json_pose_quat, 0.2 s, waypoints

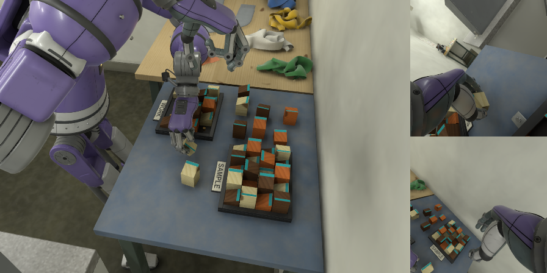R 335 -300 410, 1 0 -100, 100 0 1, 51, tips 15 14 124, 24 80 126, 6 80 125, -10 40 66. L 274 -162 57, 22 -10 -97, 40 92 0, 33, tips 15 -23 124, 23 -71 125, 6 -71 125, -10 -43 56. Base. Camera 298 -804 730, 3 70 -71, 100 -5 -1
{"right": {"position": [0.335, -0.300, 0.410], "rotation": [0.001, 0.707, 0.707, 0.002], "gripper": 0.051, "thumb": [0.015, 0.014, 0.124], "index": [0.024, 0.080, 0.126], "middle": [0.006, 0.080, 0.125], "ring": [-0.010, 0.040, 0.066]}, "left": {"position": [0.274, -0.162, 0.057], "rotation": [0.119, 0.203, 0.972, -0.025], "gripper": 0.033, "thumb": [0.015, -0.023, 0.124], "index": [0.023, -0.071, 0.125], "middle": [0.006, -0.071, 0.125], "ring": [-0.010, -0.043, 0.056]}, "base": [0.000, 0.000, 0.000]}

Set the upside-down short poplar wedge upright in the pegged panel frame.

{"left": {"position": [0.277, -0.163, 0.056], "rotation": [0.200, 0.200, 0.958, -0.043], "gripper": 0.018, "thumb": [0.017, -0.046, 0.118], "index": [0.022, -0.060, 0.123], "middle": [0.005, -0.059, 0.121]}}
